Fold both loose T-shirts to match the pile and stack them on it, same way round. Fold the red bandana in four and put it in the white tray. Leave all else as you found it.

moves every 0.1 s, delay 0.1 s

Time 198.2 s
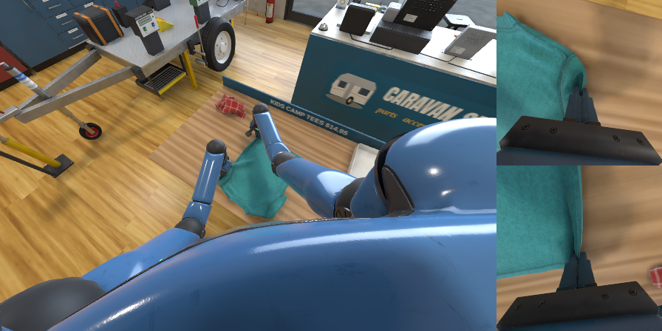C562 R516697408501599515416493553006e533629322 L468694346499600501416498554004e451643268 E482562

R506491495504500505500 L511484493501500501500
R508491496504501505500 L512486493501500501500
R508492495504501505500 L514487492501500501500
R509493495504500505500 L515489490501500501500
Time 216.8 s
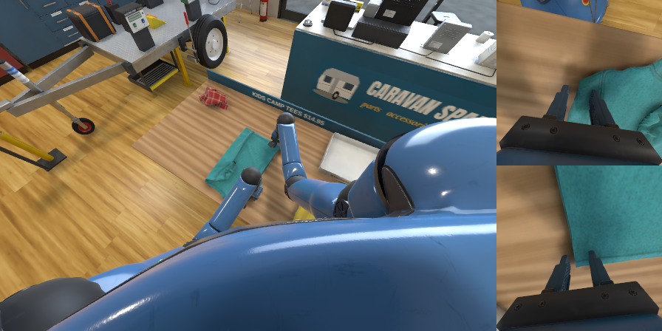C562 R544698388504600506416500554036e545641305 L503698316500600500416500554040e457648251 E482562

R500502500 L500502500
R500503500 L500503500
R500503500 L500503499
R500502500 L500502499
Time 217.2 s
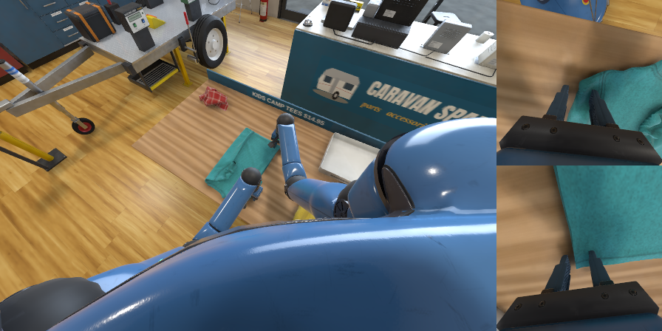C562 R544699388504600506416500554036e545641305 L503699317500600500416500554040e457648251 E482562

R500503500 L500502500
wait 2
L500502500
hold
L500502499499500500500
hold
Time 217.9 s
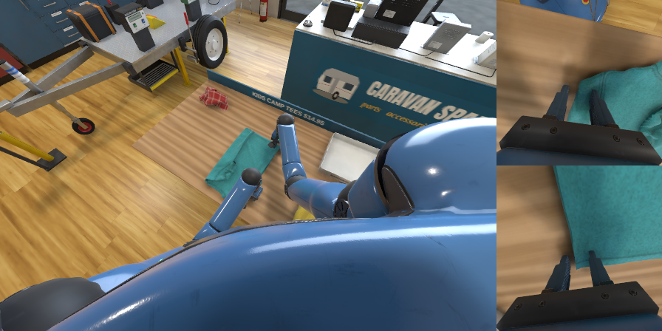C562 R544700388503600506416500554036e545641305 L503699317500600500416500554040e457648252 E482562

R500503501500500499494 L499502500499500500493
R499503501 L498502501
R498503501500500500488 L498502501499500500487
R498503501 L497502501
R498503502500500499484 L497502502500500500487
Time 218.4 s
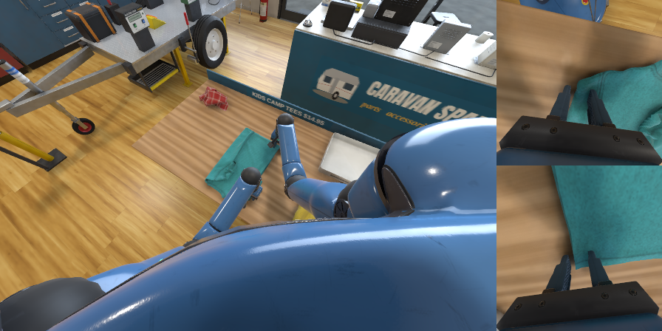C562 R544700389503600506416499554027e545641306 L502699317500600500416500554027e457648252 E482562

R498502501 L497502501
R498503501499500500492 L497502501499500500490
R498503501 L497503502499500500490
R498503501500500500497 L498503502499500500497
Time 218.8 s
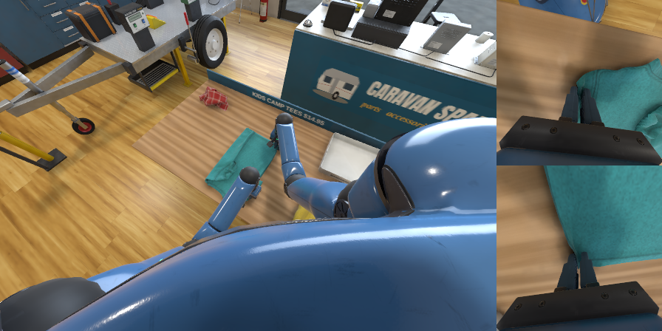C562 R543700390503600506416500554010e545641307 L501699318500600500416500554010e456648252 E482562

R497503502 L497502501
R498503502500500499495 L497503501
R497503502 L497503502500500500495
L497502502
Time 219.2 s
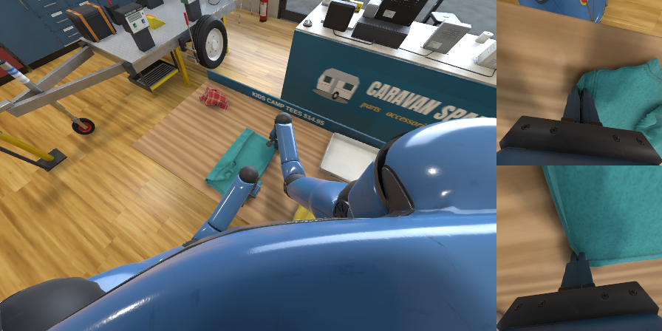C562 R542700390504600506416500554003e544641307 L500699319500600500416500554004e456648252 E482562

hold
hold
L499503500
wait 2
R499501500499500499500 L499500501499500499500
R499499501499500498500 L498497501498499498500
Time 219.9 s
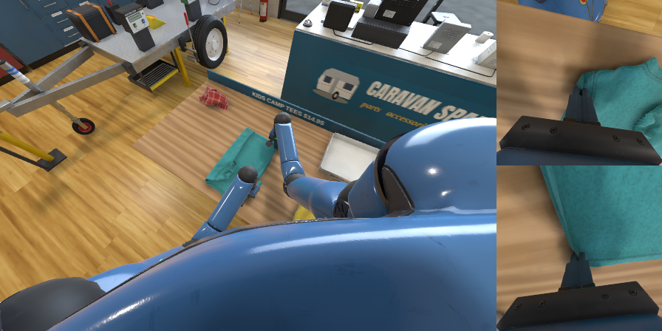C562 R541700390504600506416500554003e544640307 L500699319500600500416500554003e456648252 E482562

R498496501499500497500 L497493501497499496500
R498493501499500496500 L497489502497500494500
R496490502499500495500 L495487503496500493500
R495489503498500494500 L493486504496500493500
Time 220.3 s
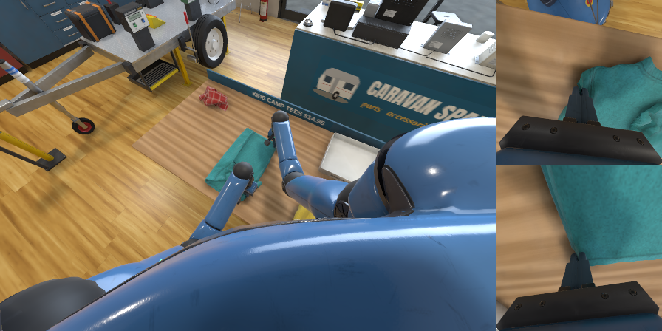C562 R541697390509599505416505554003e543640308 L498696319508600496416509553003e455648252 E482562

R494489504498500494500 L492487506496500493500
R492491505499499494500 L490489506496500493500
R492492506499499494500 L488490507496500493500
R491493505499500494500 L487491507496500493500
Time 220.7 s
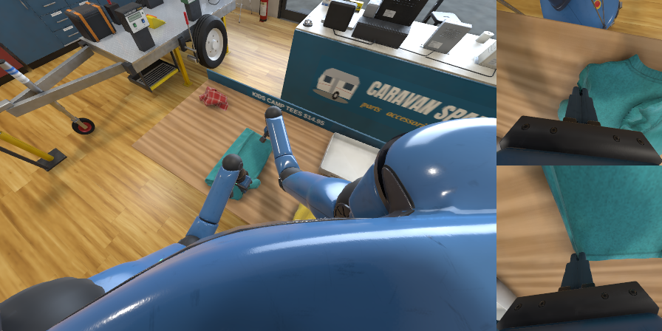C562 R538693392518598503416514553003e540638311 L494690322518598490417521552003e453647255 E482562

R491494505499500494500 L487493508496500493500
R490495506499499494500 L487494508496500494500
R490496506499499495500 L487496509496500494500
R490498506499500495500 L486498509496499493500
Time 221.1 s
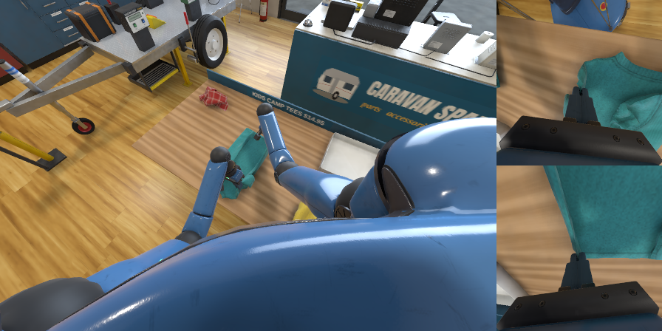C562 R534691395527596501418522552003e536634316 L489687325528595484420532551003e451646259 E482562

R490500507499500494500 L486500509496499493500
R490500506499499494500 L486502508496500493500
R490502506498499494500 L487505508496500493500
R491504505499499494500 L488507508496500493500
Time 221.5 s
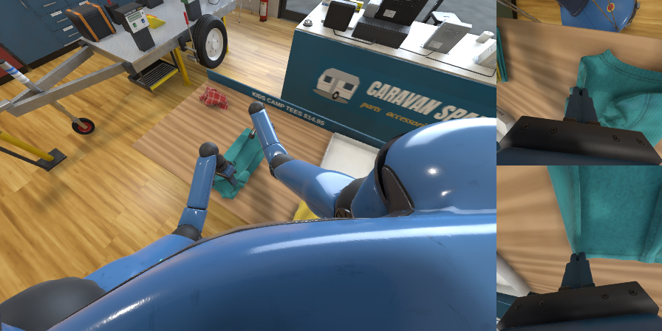C562 R529691398535594499420531551003e531630321 L482688329538590478424544548003e449645263 E482562

R492506505499499494500 L489509506496500492500
R494507503499499494500 L491511505496499492500
R496506503499499494500 L494511503496499493500
R497507501499499495500 L497510502497500494500
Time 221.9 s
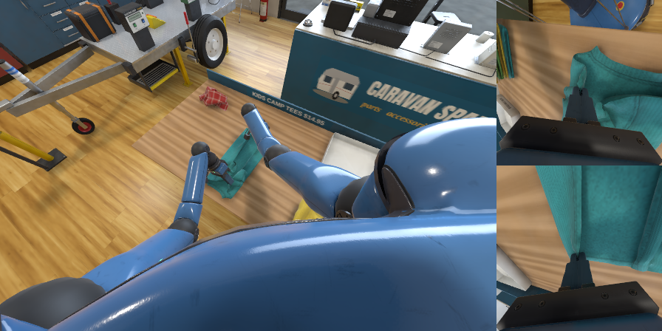C562 R526694400544590498422539549003e526623327 L478692332549583472430556544003e446643268 E482562

R498505500499500497500 L498508501498500496500
R499504500499500498500 L499506500498500497500
hold
hold
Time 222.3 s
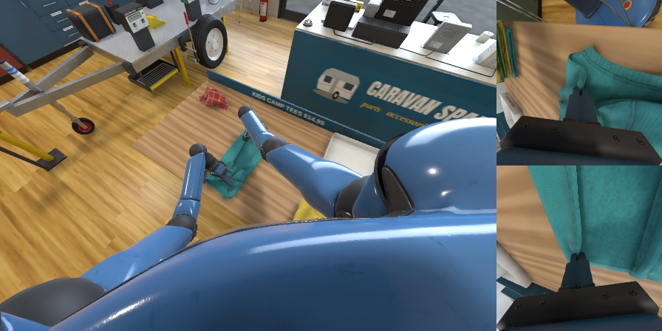C562 R525696400548587497424544548003e523618331 L477696332554579469433562542003e445642270 E482562

L500500500
R501500499
hold
R501499500500500500510 L500499500500500500510
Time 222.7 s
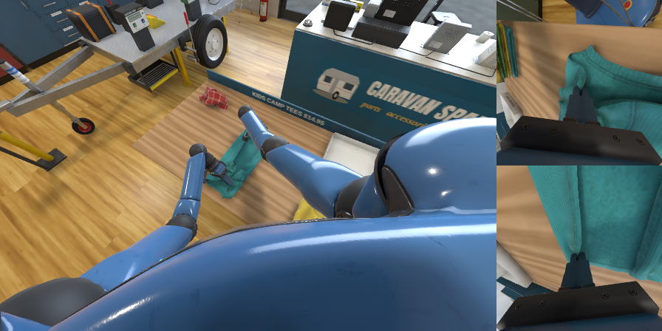C562 R526696400548587497424544548003e523617331 L477696332554579469433562542003e444642271 E482562

R501499500500500500506 L501499499500500500506
R501499499500500499509 L502498498500500500509
L502498498
R501499499500500500511 L502498499500500500509
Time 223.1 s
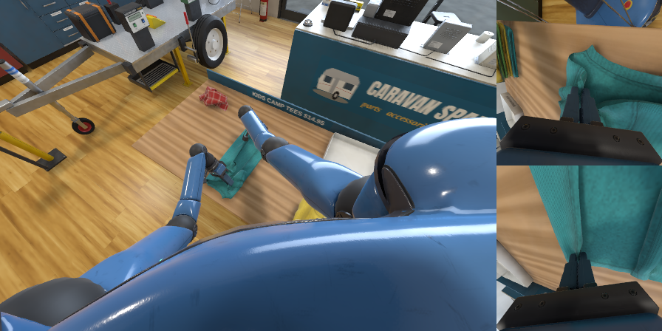C562 R526696400549587497425544548007e523618331 L478695332553579470433561542009e445642270 E482562

R501499499 L502498499
R501499499 L502498498
R501499499
L500500500
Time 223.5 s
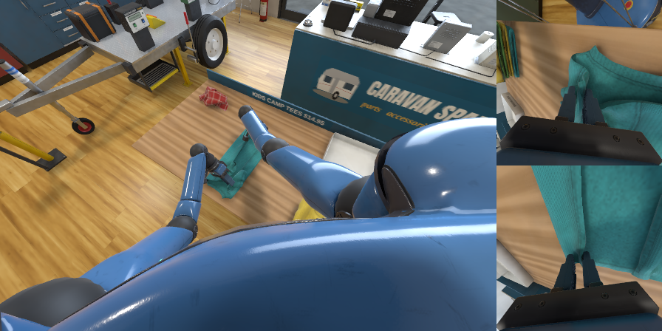C562 R526695400549587497424544548017e523619330 L479694332553579470433561542018e445643270 E482562

R499499500 L499499501
R498499501 L497499502
R497498502 L496498502
R497498502 L496498502
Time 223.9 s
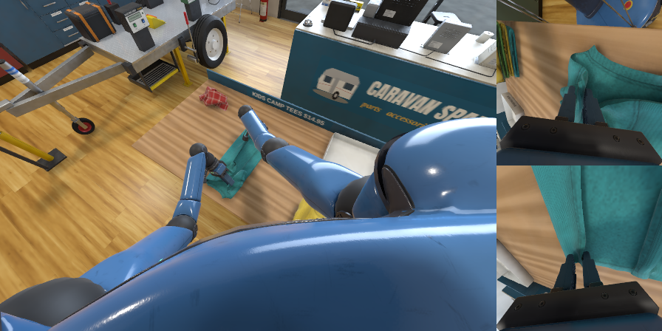C562 R526695400549587497424544548017e523619330 L478694332553579469433562542018e445642270 E482562

R496497502 L495498503
R496497502 L494497504
R496496503 L494497504
R496497502 L495497503
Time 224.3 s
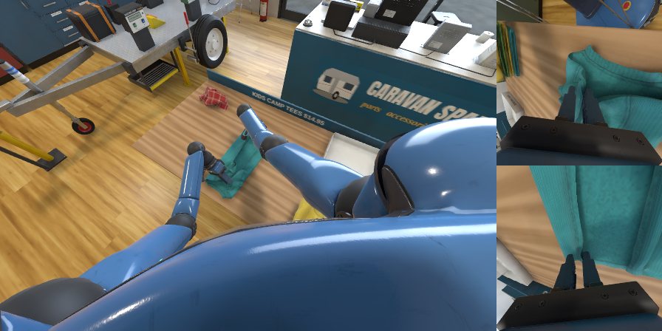C562 R524694401549587497424544548017e522616332 L476693334554579470433562542018e444642271 E482562

L497498502
hold
L500500499
hold
hold
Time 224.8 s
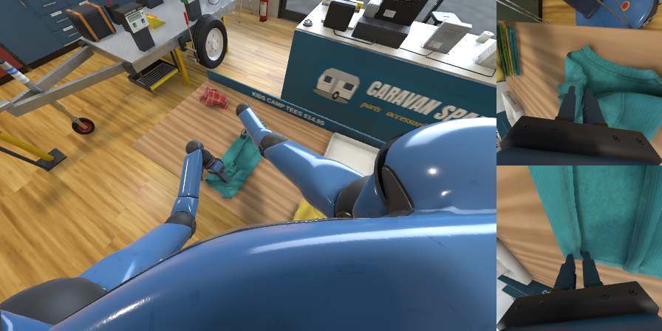C562 R523694401549587497424544548017e521615333 L474693334553579470433561542018e443641272 E482562

R499497501502500502500 L499498501502499502500
R498493501504499504506 L497495502505499504506
R498487501506499506500 L496489503507499507500
R498483500506499508500 L495485503509500509500
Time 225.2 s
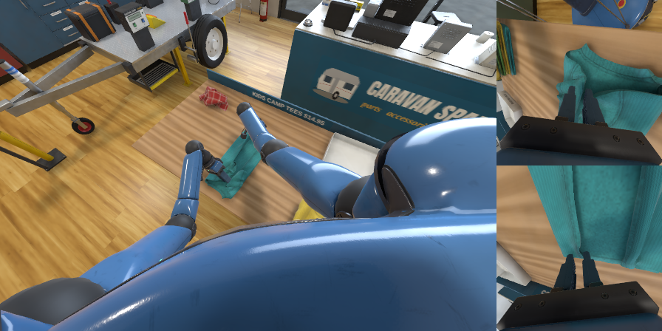C562 R523692402545589501422539549017e523619329 L474691335550582474430556544018e444642270 E482562

R498485500505495508500 L496486502510503508500
R499488499504490507512 L497489502510506506511
R499490498503488506500 L497491502510508504500
R499490497503487506500 L497490502510508504500
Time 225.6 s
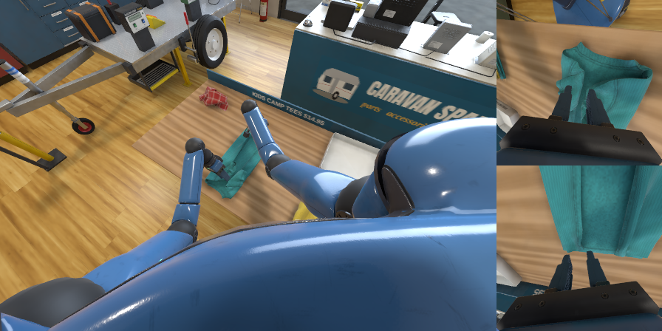C562 R522685402534593512414526544029e528629320 L472686336540590485428541556029e445644267 E482562

R500489495503487506500 L497489501510508504500
R501489493503487506507 L497489500510509504506
R502488492503487506500 L497488500510509503500
R501488492502488506500 L497487500509508503500
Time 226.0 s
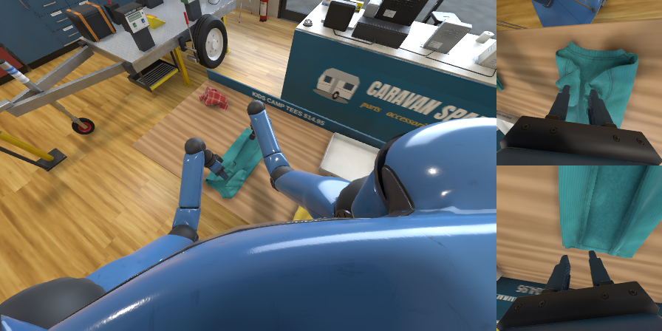C562 R522680399522595522405516526036e532636312 L470681337533594494434527570035e446645263 E482562

R501490493502490505500 L497490500507506503500
R501493495502493503500 L498493501505505502500
R500497497501496501500 L499496501503503501500
hold
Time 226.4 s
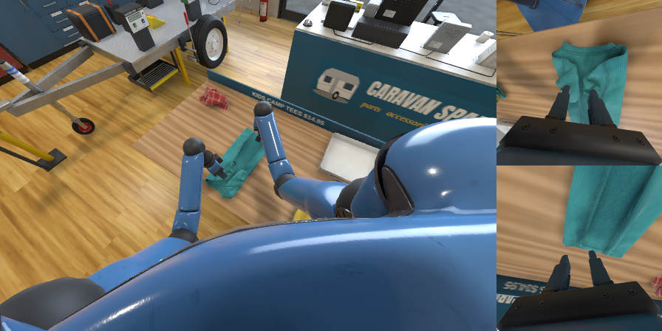C562 R522676397512596527401509513036e535640306 L469677337530595501440518578035e446646261 E482562

R500500500
hold
hold
B501503494
B504509485
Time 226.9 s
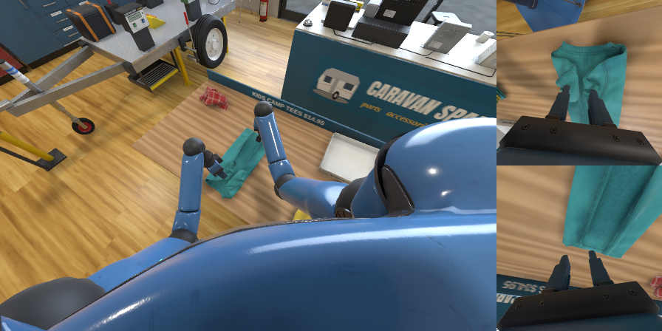C562 R522676396512596527401509513036e536640306 L469677337530595501440517578035e446646260 E482562

B508516475
B512522465
B515527455
B518532447
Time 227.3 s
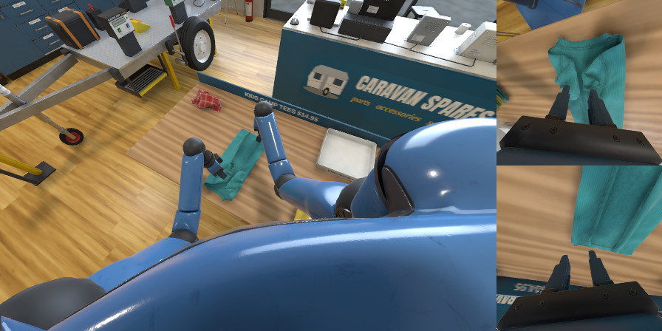C562 R522676397512596527401509513036e535640306 L469677337530596502440517578035e447646260 E482562

B521536440
B523540433
B525543428
B527545424
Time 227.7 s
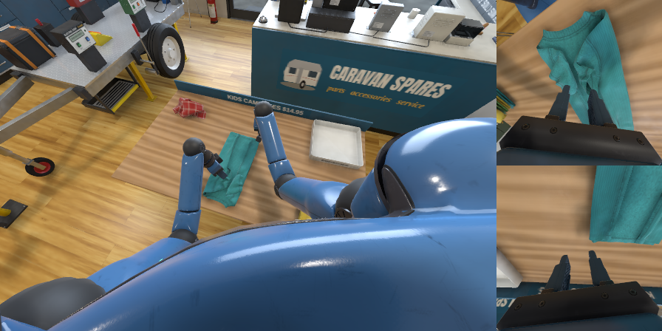C562 R522676397512596527401509513036e536640307 L469677337530596501440517578035e447646259 E482562

B528546422
B528546421
B527546422
B526544424
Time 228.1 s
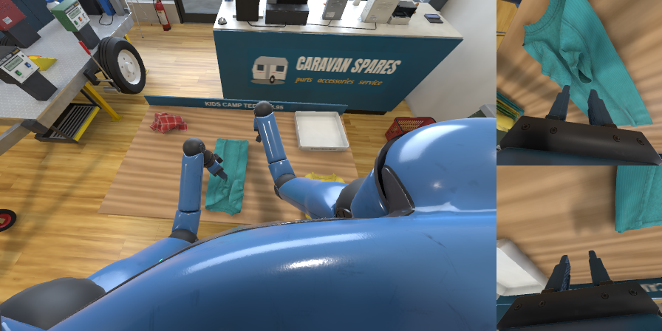C562 R523676397512596527401509513036e537640307 L470677337530595501440517578035e448646259 E482562

B525542428
B523540433
B520536440
B518531447
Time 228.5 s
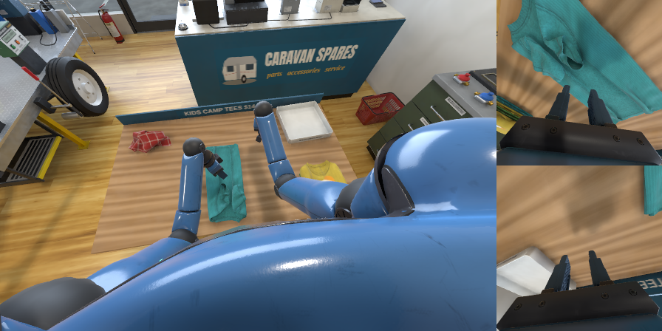C562 R523676396512596527401509513036e536640306 L469677337530595501440518578035e448646259 E482562

B515527455
B511522464
B508515475
B505509485
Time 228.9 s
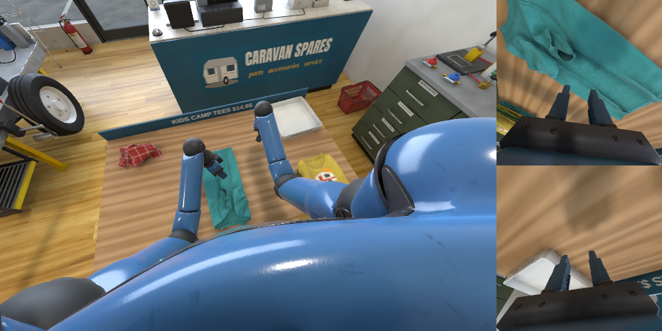C562 R523677396512596527401509513036e536640306 L470677337530595501440518578035e447646259 E482562

hold
hold
hold
hold
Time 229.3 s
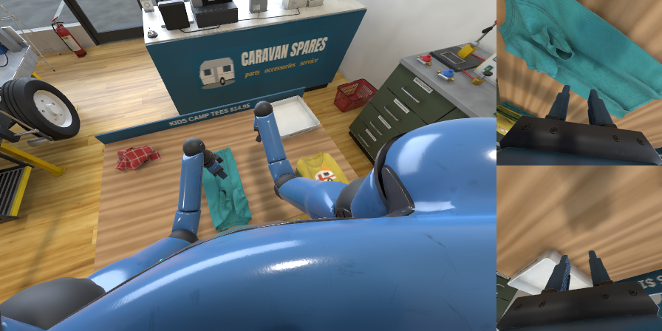C562 R522676396512596527401509513036e536640306 L469677337530595501440517578035e446646260 E482562

hold
hold
E511500
E535500
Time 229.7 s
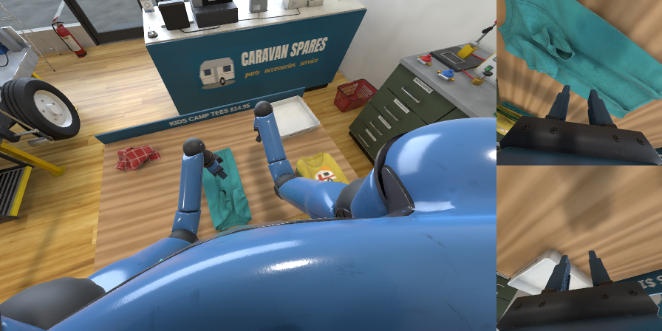C562 R523677396512596527401509513036e536640306 L470677337530595501440517578035e446646261 E482562

E559500
E569500
E556500
hold
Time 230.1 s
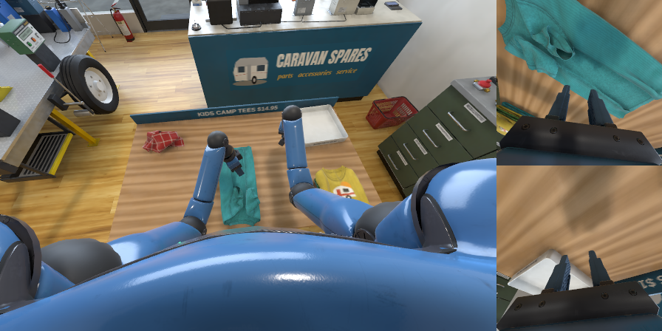C562 R559676387518596523407509535036e550640295 L493677341529595494460517590035e453646272 E496562

hold
hold
hold
hold
hold
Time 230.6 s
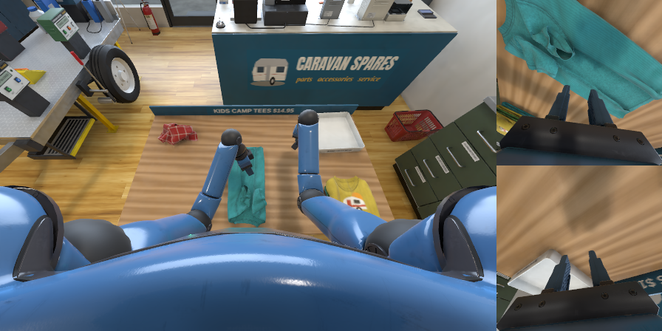C562 R570676381520596522410509543036e555640291 L501677341529595492467517593035e456646276 E500562

hold
R498500500500498500500 L499500502
R495500500499495500500 L497500503501500501500
R492499499499492500500 L495499505501500502500
R489499499499490499500 L493499507501500503500
R487500499498487499500 L492499510502500503500
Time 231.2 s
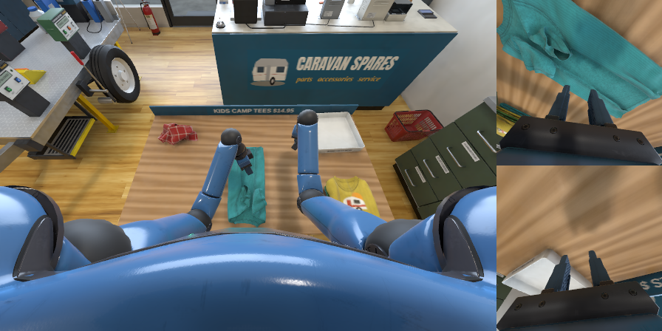C562 R568676381518596522407509536036e554640291 L500677343527596493467516593035e456646276 E500562

R485499500497485499500 L491500511503501503500
R484499500497484499500 L490500511503501504500
R483499500498484499500 L490500512502500504500
R484499499498484500500 L490499512502500504500
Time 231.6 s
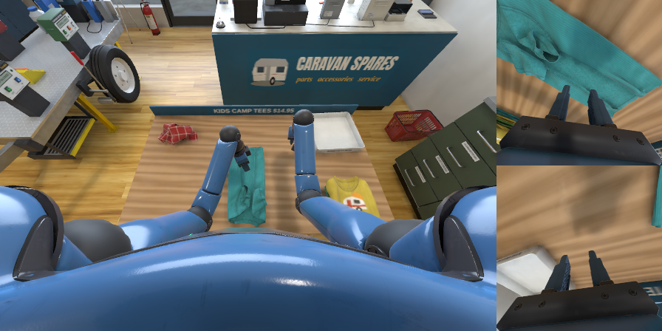C562 R561676381515596523401512511036e552640291 L496677348522598497467511594035e456645280 E500562

R484500499497484500500 L490499511503500504500
R484500499497484499500 L491500511503500504500
R484500499498484499500 L491500511502501504500
R485500500498484499500 L491500512502501504500
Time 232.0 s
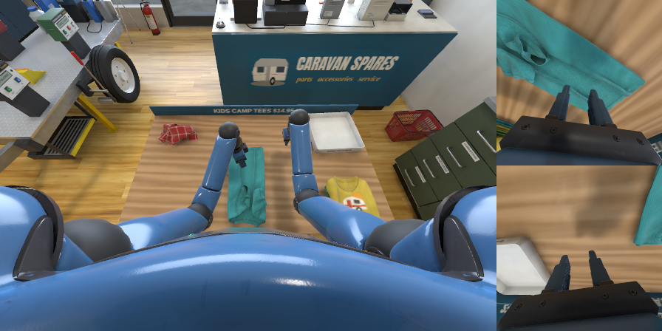C562 R555676381511597522401513490036e551640291 L492677352517599500467506594035e456644281 E500562

R485500500497484499500 L491500511503500503500
R485500500497484500500 L491500511503500503500
R485500499497484500500 L492500511502500504500
R486500499498484499500 L492500511502500504500
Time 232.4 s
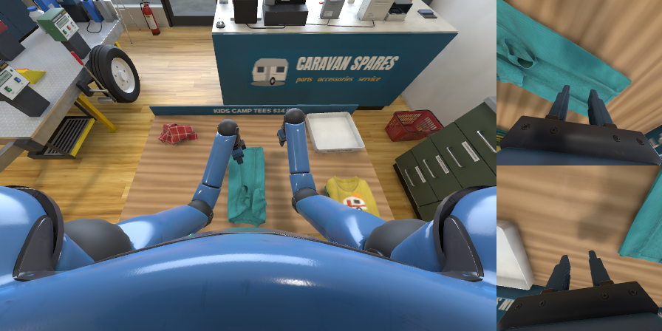C562 R548676381506598520407513465036e550640292 L488677358512599503467501594035e457643284 E500562

R486501500498484499500 L492500511503501504500
R486501500497484499500 L493501511503501504500
R486501500497484499500 L493501511503500504500
R487502500498484500500 L493501511502500504500
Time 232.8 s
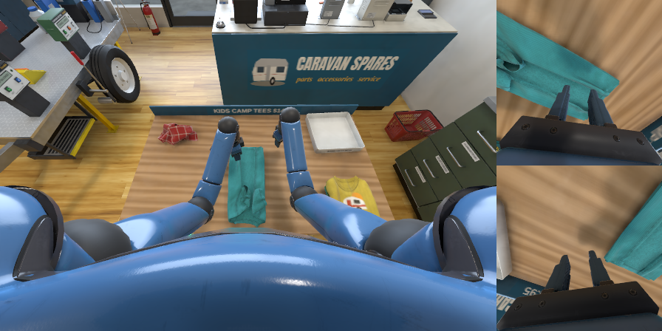C562 R542677381503598517419513443036e548639294 L485677363506600507468495595035e457642286 E500562

R487502501498484500504 L494501511502501504504
R485502501497484499500 L495503512502502503500
R484503501497484499500 L494504514500504502500
R483505502497484499500 L494504516499506501500
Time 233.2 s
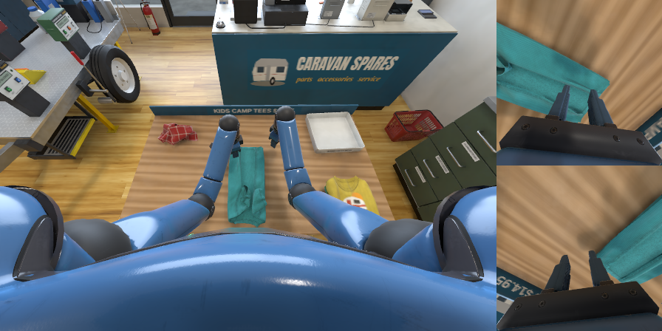C562 R535678382500599514436511424037e546637296 L482678368500600510470491595035e458641289 E500562

R482506503497484499500 L495505516498507500500
R482506503497484499500 L496507516498507500500
R483507503497484499500 L497507516498507500500
R485507504497484499500 L498507515498507500500
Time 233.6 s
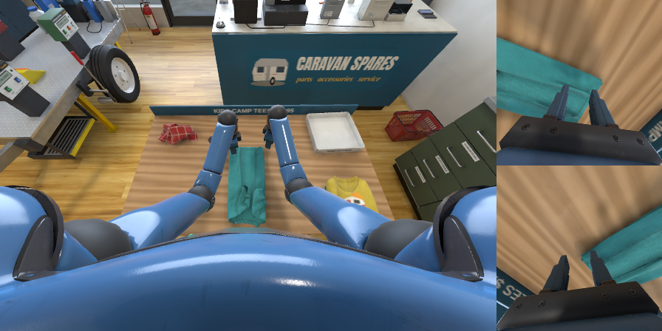C562 R528681383499600509456508410040e543634300 L480681375500600507480493598039e458637295 E500562

R485508504497484499500 L498508515498507500500
R485508505497484499500 L499509515498507501500
R487508505498485499500 L500508515498507501500
R489508504498486499500 L500507513498506500500
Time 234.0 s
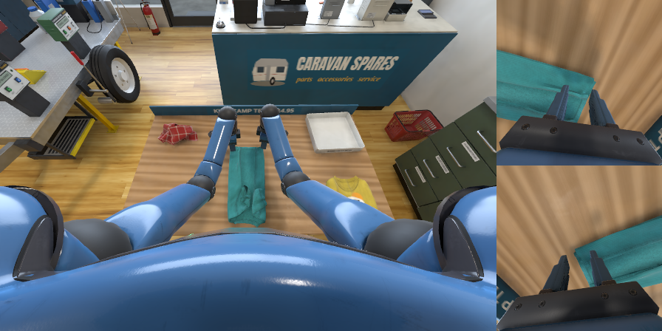C562 R521684385499600504480503402040e540630305 L479685382500600503490497599039e459632303 E500562

R490506503498489500500 L500506511499505500500
R493504502498492500500 L500504508499504500500
R496503501499494500500 L500502505499503500500
R498501501
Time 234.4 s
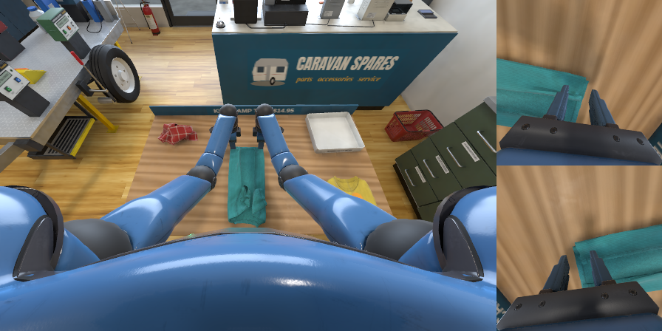C562 R517687386500600500497500400040e537626309 L479688387500600500498500600039e460627309 E500562

R499500500
L500500500
hold
R500499500
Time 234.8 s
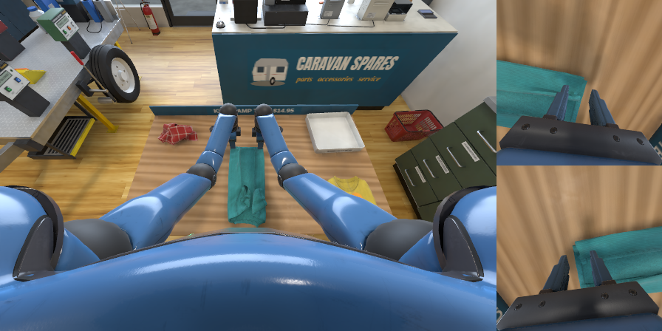C562 R516688386500600500500500400040e537626309 L479688387500600500500500600039e460626310 E500562

R500500500 L500500500
R500504500 L500504500
R501510500 L500510500
R501516499500499499500 L500516500
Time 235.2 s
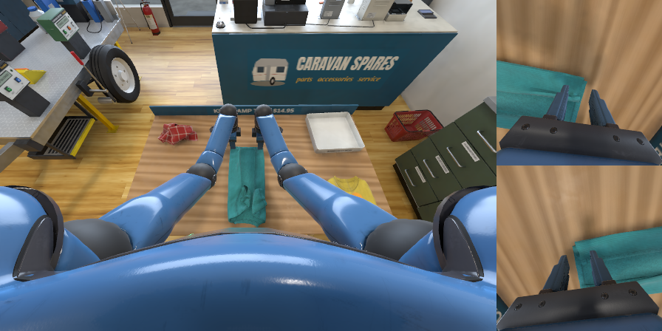C562 R516689386500600500500500400040e537626309 L479689388500600500500500600039e460626310 E500562

R501519499 L500519500
R501517499 L500517500
R501512499 L500512500
hold
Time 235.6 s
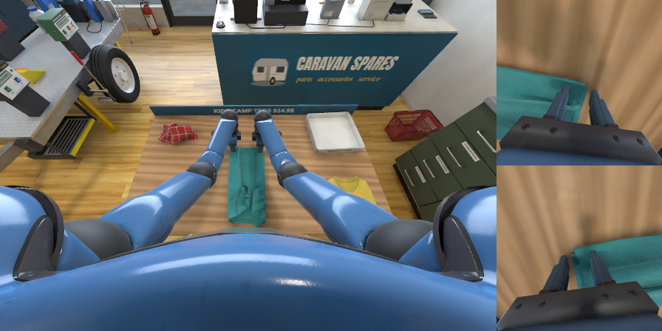C562 R517697386501600500501500400040e537625310 L479697388500600500500500600039e460625311 E500562

R500501499 L500501499
hold
R500500500 L500500500
hold
hold
